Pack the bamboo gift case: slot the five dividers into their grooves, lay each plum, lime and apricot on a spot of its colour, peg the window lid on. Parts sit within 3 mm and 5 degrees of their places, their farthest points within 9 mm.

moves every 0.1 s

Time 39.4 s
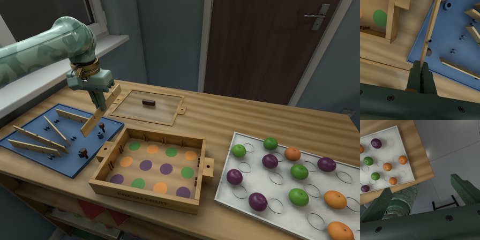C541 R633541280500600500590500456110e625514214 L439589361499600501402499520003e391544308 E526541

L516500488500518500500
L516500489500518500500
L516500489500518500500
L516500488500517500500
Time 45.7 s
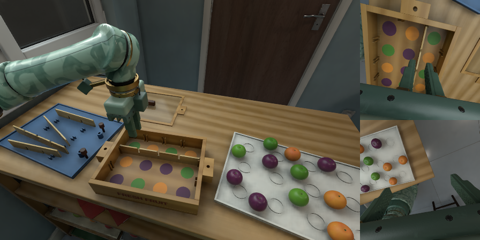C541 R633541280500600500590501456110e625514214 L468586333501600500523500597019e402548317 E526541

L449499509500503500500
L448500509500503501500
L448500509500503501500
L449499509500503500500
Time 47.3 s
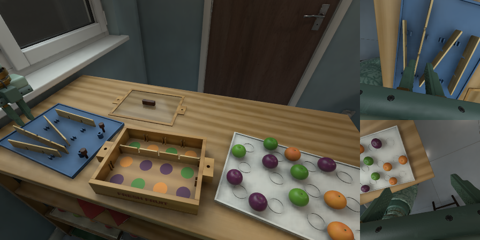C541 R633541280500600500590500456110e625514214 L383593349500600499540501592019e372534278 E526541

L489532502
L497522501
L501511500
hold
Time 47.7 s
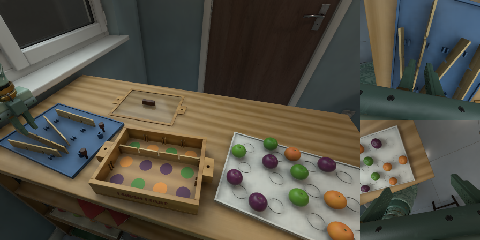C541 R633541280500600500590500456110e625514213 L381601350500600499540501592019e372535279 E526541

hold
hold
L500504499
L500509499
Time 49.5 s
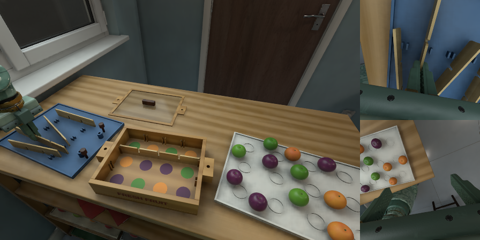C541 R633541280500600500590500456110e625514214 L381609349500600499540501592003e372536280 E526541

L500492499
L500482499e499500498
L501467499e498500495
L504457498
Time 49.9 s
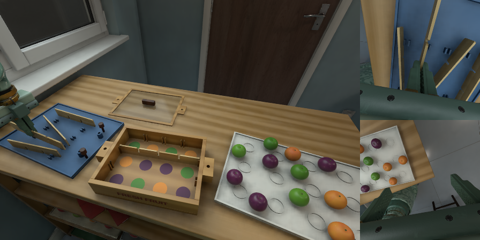C541 R633541280500600500590500456110e625514213 L381601349500600500540501592003e372535278 E526541

L517459494500499500500
L531469489500498500500
L542483485499498500500
L548495483499497499500
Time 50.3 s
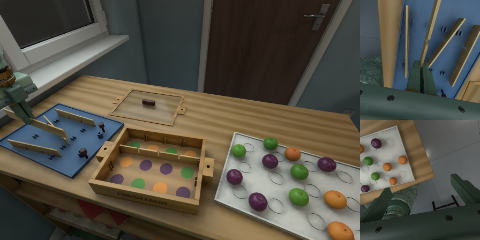C541 R633541280500600500590500456110e625514214 L393588345499600500538500593003e371533276 E526541

L550501483499497499500
L550502483499497499500
L551503482499497500500
L551502482500497500500
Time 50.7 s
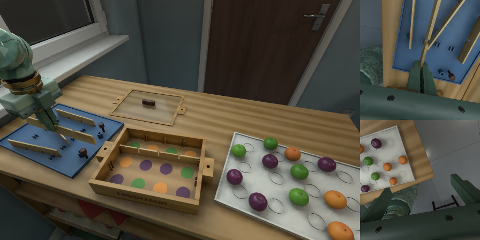C541 R633541280500600500590500456110e625514214 L415588338499600500533501594003e372533280 E526541

L551502482500497499500
L551502482499497499500
L551502482499497499500
L550502482
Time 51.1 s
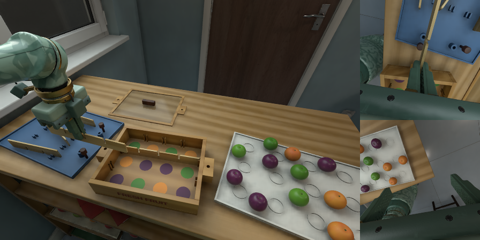C541 R633541280500600500590500456110e625514213 L436589330499600500529501596003e377539290 E526541

L550501482500497499500e525522536
L550501483500497500500e529520538
L550501483500497500500
L550502483499497499500
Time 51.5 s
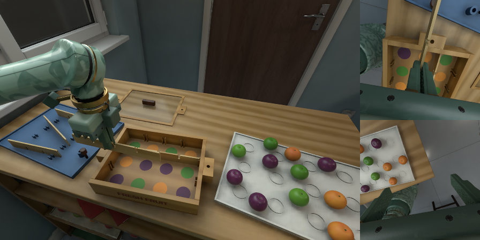C541 R633541280500600500590500456110e625514213 L458590323499600500525500597003e390548306 E526541

L549503483499496499500
L544505484500496500500
L531508488
L517510493
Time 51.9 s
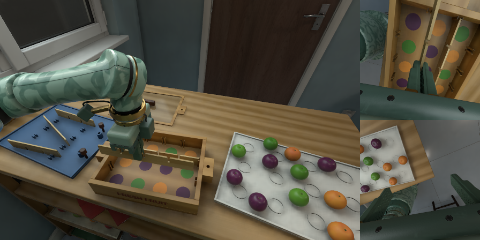C541 R633541280500600500590500456110e625514213 L476592316499600500521501598003e406552319 E526541

L506507497
L501502499500500499500
hold
hold
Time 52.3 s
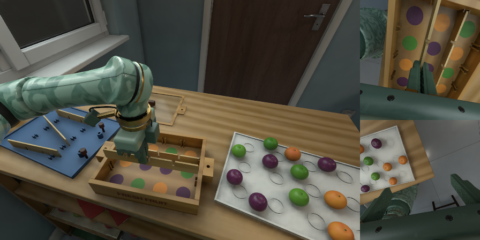C541 R633541280500600500590500456110e625514213 L478594316500600499521501598003e408554319 E526541

L499500500500500503500
L498500501501500505500
L499501501
L501504499
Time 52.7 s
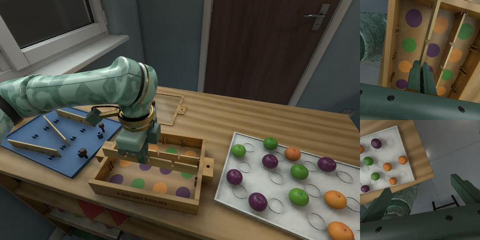C541 R633541280500600500590500456110e625514213 L478594316495600500521501598003e409553320 E526541

L502507498
L502508499
L501508500500500499500
L500509500500500498500
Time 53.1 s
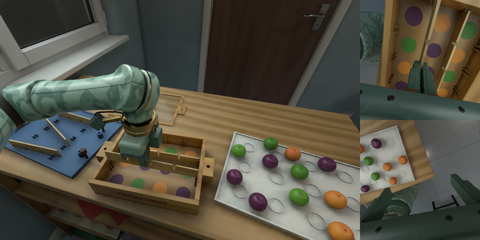C541 R633541280500600500590500456110e625514213 L479598316496600500521501598003e410555320 E526541

L499510500500500497500
L499511499499500496500
L499512499
L499513500e498513495
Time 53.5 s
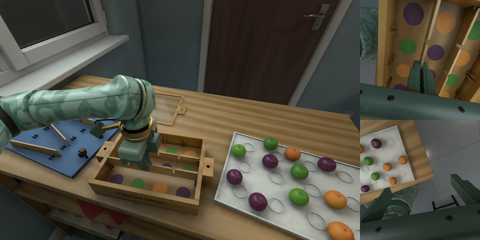C541 R633541280500600500590500456110e625514213 L478603316500600499521501598003e407559317 E526541

L500514500
L500514499
L500508499
hold
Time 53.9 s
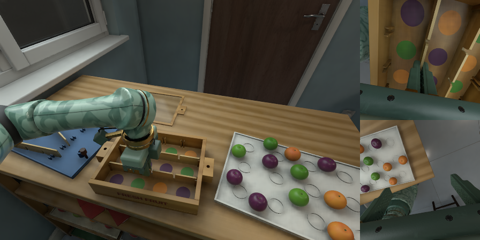C541 R633541280500600500590500456110e625514214 L478608316500600499521501598003e407564316 E526541

L500500500
hold
L500500500500500500513
hold
hold
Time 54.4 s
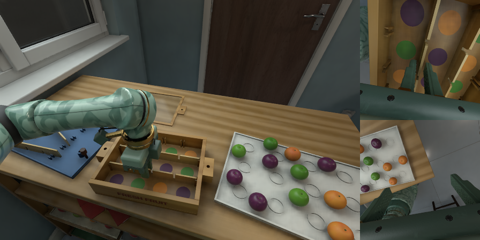C541 R633541280500600500590500456110e625514213 L478608316500600499521501598016e407564316 E526541

hold
hold
hold
L500491499
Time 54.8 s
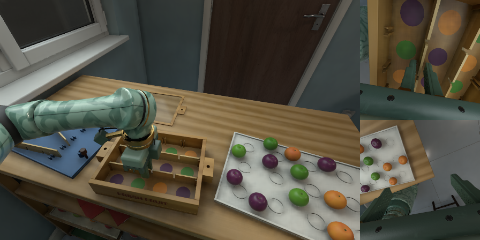C541 R633541280500600500590500456110e625514213 L478608316500600499521501598016e407564316 E526541

L500480499
L499466500
L497456501500500500503
L486458507500502500500
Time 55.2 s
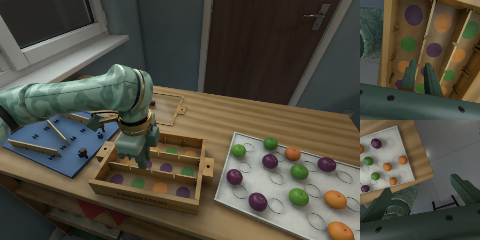C541 R633541280500600500590500456110e625514213 L478595316500600499521501598016e407554319 E526541

L472468513500505500500
L460482519500507500500
L453494523500508501500
L451499523500508501500
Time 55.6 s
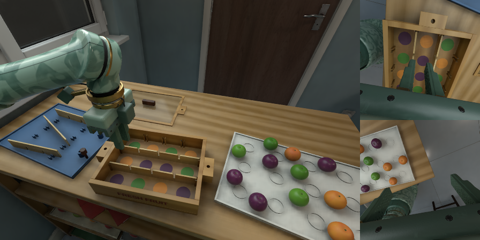C541 R633541280500600500590500456110e625514214 L462586324500600499530501595019e393548310 E526541

L451500524500508500500
L451499524500508500500
L450499524501508501500
L451499523501508501500
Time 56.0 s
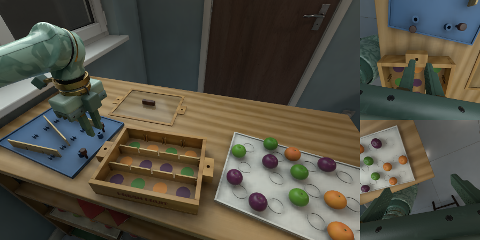C541 R633541280500600500590501456110e625514213 L441586335500600499541501591019e381543296 E526541

L451499523500508500500
L451499524500508500500
L451500524501509500500
L452499523501509500500
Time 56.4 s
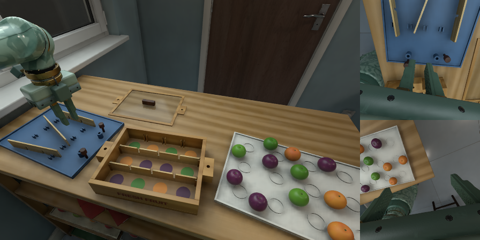C541 R633541280500600500590500456110e625514213 L420586345501600499552501585019e376538288 E526541

L452500523501509501500
L453503523501509501500
L456508522500510501500
L465523517
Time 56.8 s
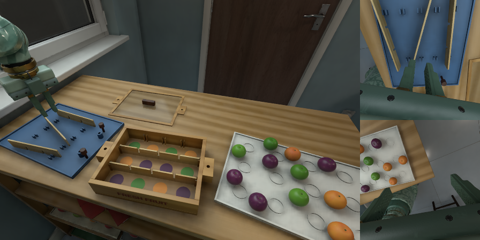C541 R633541280500600500590500456110e625514214 L399587356500600499563501577019e376537288 E526541

L476536512
L488533506501501500500
L498524502
L501512500
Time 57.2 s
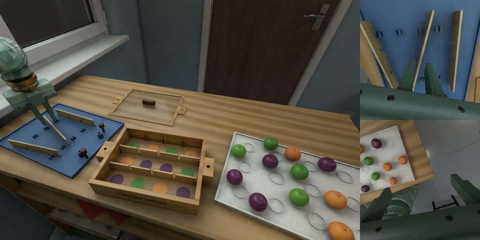C541 R633541280500600500590500456110e625514213 L392600359501600499565500576019e376539289 E526541

hold
hold
L501500499
hold
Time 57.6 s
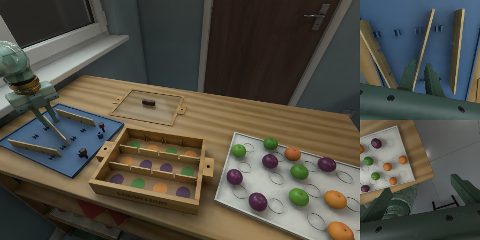C541 R633541280500600500590500456110e625514213 L393601359500600499565500576019e376539289 E526541

L500502499
L500506500
L500510500
L500514499
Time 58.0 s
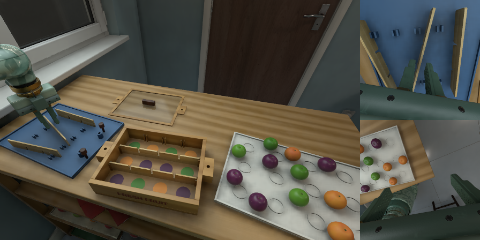C541 R633541280500600500590500456110e625514213 L393604359500600499565500576019e376539289 E526541

L500514499500500501500
L500512499
L500508500
hold
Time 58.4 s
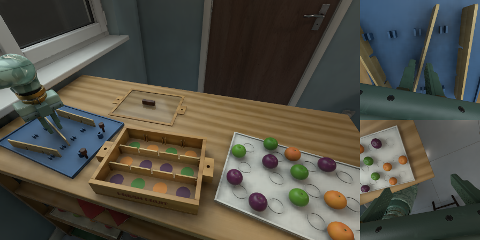C541 R633541280500600500590500456110e625514213 L393609359499600499565501576019e376540290 E526541

hold
L500499499
hold
L500499499500500500481
hold
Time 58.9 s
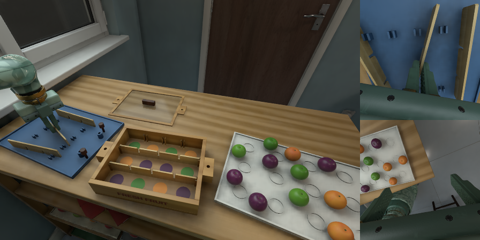C541 R633541280500600500590500456110e625514213 L393609358499600499565501576003e376540289 E526541

hold
L500500500
hold
hold
L500491500
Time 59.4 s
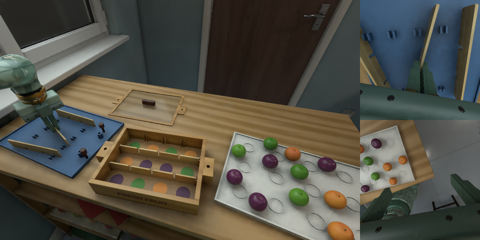C541 R633541280500600500590500456110e625514214 L393609359499600499565501576003e376540290 E526541

L500480500
L501466498
L505455497
L514460494500503500500
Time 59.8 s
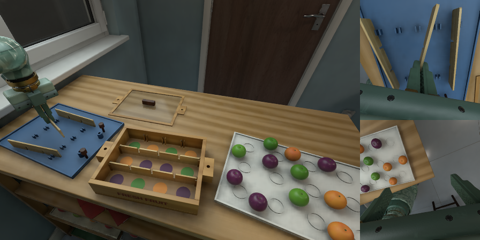C541 R633541280500600500590500456110e625514214 L394596358499600500565501576003e376538288 E526541

L525472490500508500500
L535485486499513500500
L542495483499516500500
L547500481500517499500
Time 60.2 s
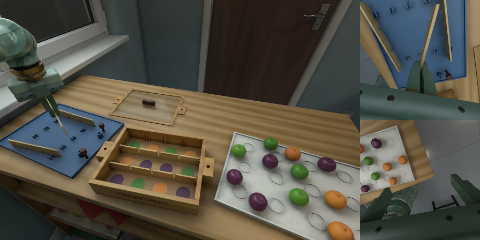C541 R633541280500600500590500456110e625514214 L408588353499600500577501563003e376538288 E526541

L550501480500517499500
L551502480499517499500
L551502480499517500500
L551502480500517500500
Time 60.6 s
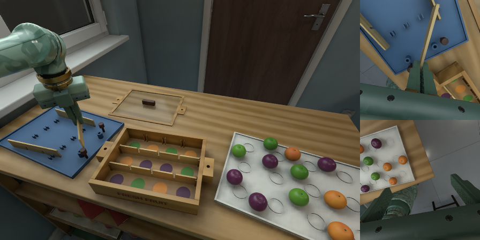C541 R633541280500600500590500456110e625514214 L430588344499600500591501541003e379541293 E526541

L551501480500518499500e516512523
L551501479499518499500e521513526
L552501479499517499500
L551502480500517500500
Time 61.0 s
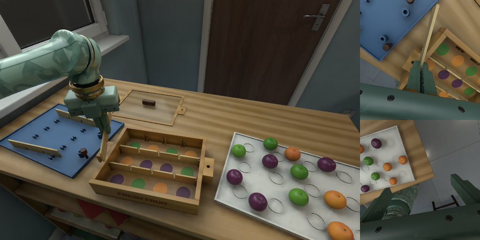C541 R633541280500600500590500456110e625514214 L452589335500600499599500516003e388548305 E526541

L550501481500517500500
L548501481500517499500
L544501482500517499500
L537502485500514500500
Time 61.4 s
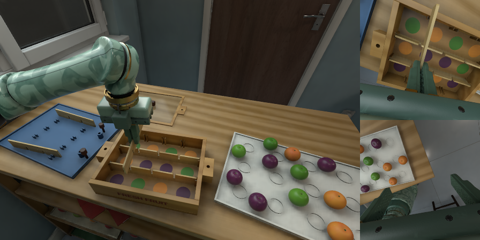C541 R633541280500600500590500456110e625514214 L473590327500600500599500490003e404553317 E526541

L530505488500511500500
L521509491500506499500
L513510494500502499500
L506507496
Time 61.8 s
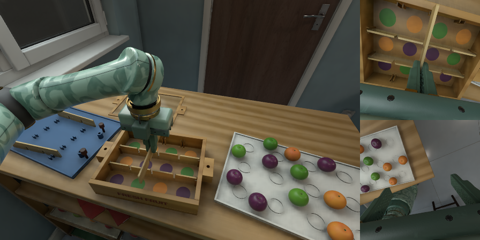C541 R633541280500600500590500456110e625514214 L483593323500600500598500479003e413557321 E526541

hold
hold
L500499500
L500500500
L499502499499500500500
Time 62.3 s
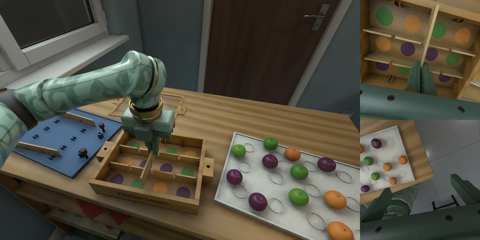C541 R633541280500600500590500456110e625514214 L484594323500600500598500479003e414557321 E526541

L498505499
L499508499
L500511499
L500511499
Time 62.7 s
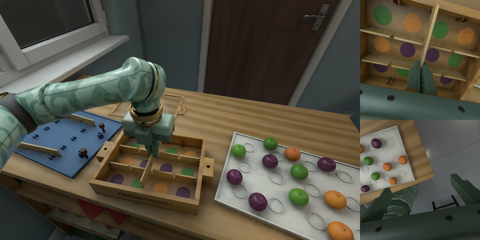C541 R633541280500600500590500456110e625514214 L483598322500600499598500479003e413560321 E526541

L500512500
L500513500
L500515499
L499516499
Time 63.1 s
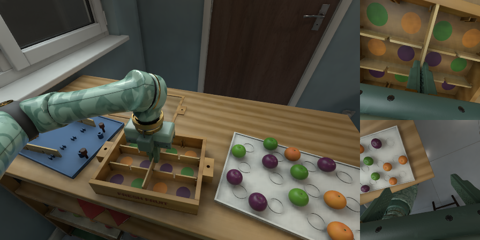C541 R633541280500600500590500456110e625514214 L484604322500600499598500479003e413564319 E526541

L499516500
L500510500
hold
hold
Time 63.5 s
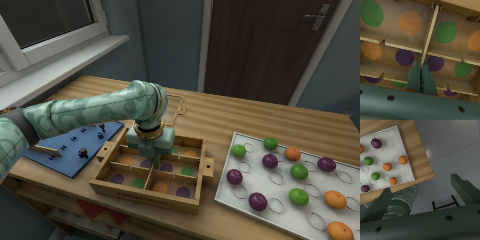C541 R633541280500600500590500456110e625514214 L483608322500600499598500479003e412567318 E526541

L500500499500500500513
hold
hold
hold
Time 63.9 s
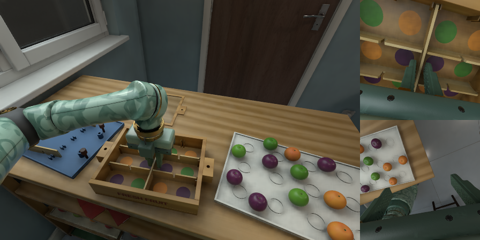C541 R633541280500600500590500456110e625514214 L484608322500600499598500479016e412567318 E526541

hold
hold
L499492500
L499481500
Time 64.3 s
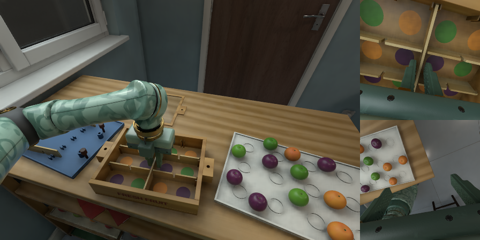C541 R633541280500600500590500456110e625514214 L483607322500600499598500479016e412566318 E526541

L497468502
L493460505500499500503
L486470508500494500500
L479486513500487500500e483490493
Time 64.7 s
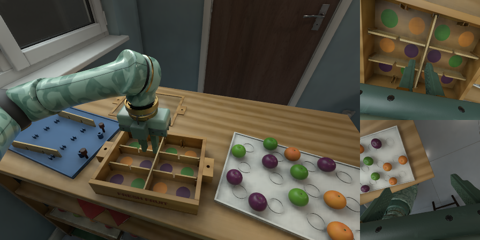C541 R633541280500600500590500456110e625514214 L480593325500600499599500483019e410556320 E526541

L471497518500484500500
L466501521500483500500
L464502523500482500500
L463502523500482500500
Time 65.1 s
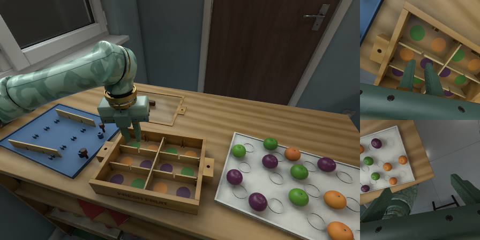C541 R633541280500600500590500456110e625514214 L467593334501600499600500509019e399554313 E526541

L463501523500482501500
L463502523500483501500
L464502523500483500500
L464502522500482500500
